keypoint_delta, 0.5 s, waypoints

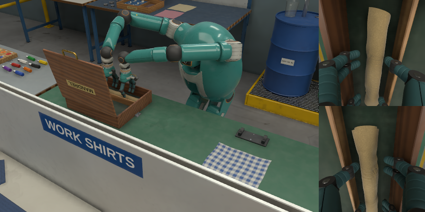R -317 937 1622, 1 100 2, 53 -2 84, 49, tips 0 -35 145, 12 32 147, -12 32 147. L -206 937 1550, 1 100 2, -54 2 -84, 48, tips 0 34 145, 12 -31 146, -12 -31 146. Base. Camera 983, -1 56 83, 100 2 0

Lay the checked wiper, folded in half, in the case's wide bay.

R500407501503501506496501495t500504500i500497500m500497500 L500407501504499503498499494t500496501i500503501m500502501 B500500500
